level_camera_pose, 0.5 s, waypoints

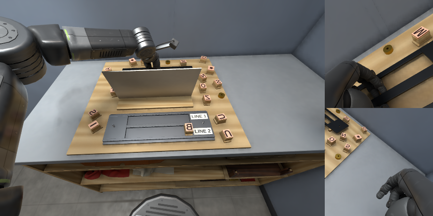R 420 182 210, -6 100 -6, -9 5 99, 25, tips 15 19 125, 15 74 125, 6 43 74, -10 40 66, -22 39 60. L -32 385 531, 12 99 1, 3 0 -100, 16, tips 15 -32 125, 24 -63 126, 6 -62 126, -10 -40 66, -22 -39 60. Base. Head 7 42. Camera 1272, -1 77 63, 100 2 0
R605545302494600494491505599025t500500500i500500500m500500500r500500500l500500500 L492596383512599501503500400016t500500500i500500500m500500500r500500500l500500500 B500500500 E500500

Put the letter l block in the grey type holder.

R605545302494600495491504600025i500499500r500501499 L492596383511599500502500400000t504466484i497519493m499518492r500500497l501500497
